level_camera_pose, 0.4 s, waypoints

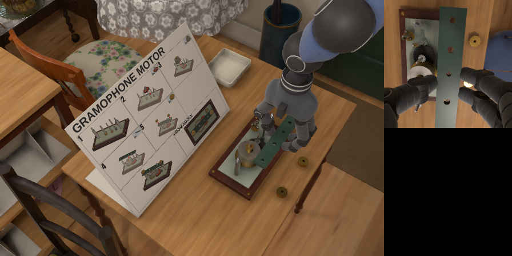R 181 728 498, -1 100 1, 80 1 -60, 27, tips 0 -25 177, 15 24 178, -15 24 178. Base. Camera 882, -3 81 58, 100 4 0
R545682375499600501580501440027t500500500i500500500m500500500 B500500500

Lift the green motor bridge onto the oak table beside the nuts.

R558694367500600501581500441013t500512496i500490497m500490497
